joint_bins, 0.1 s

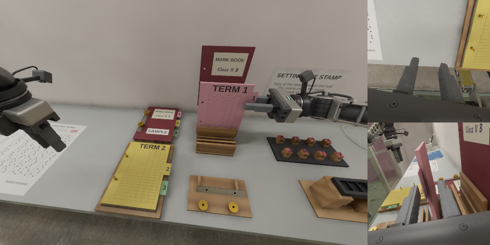R joints 93 57 -115 82 16 66 65, 487 -161 193, 3 100 0, 100 -3 1, 28. L joints 139 83 -126 127 -78 97 -150, 315 337 166, 0 0 -100, -21 -98 0, 32. Torso joints 369. Base. Head 4 42. Camera 124 6 429, 74 5 -67, 7 -100 0

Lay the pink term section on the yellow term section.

128 128 128 128 128 127 128 66 128 128 128 128 128 128 128 73 128 128 128 128 128 128
